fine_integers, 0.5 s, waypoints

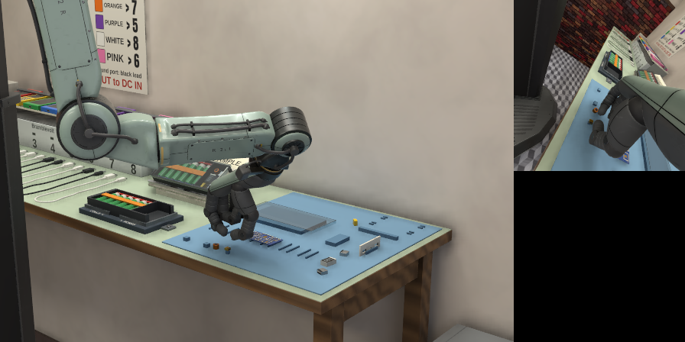R 297 232 30, -3 1 -100, -86 51 3, 3, tips 23 40 129, 24 72 131, 8 53 90, -13 48 80. Camera 739 -1201 596, -25 93 -28, 96 26 0
29655,23234,3040,15444,-27135,-344,344,2273,4007,12919,2444,7247,13088,801,5274,8975,-1327,4797,8009

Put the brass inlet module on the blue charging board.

29224,22653,656,15790,-26941,-331,320,2264,4060,12856,2438,7299,13087,799,5232,8963,-1325,4792,7949
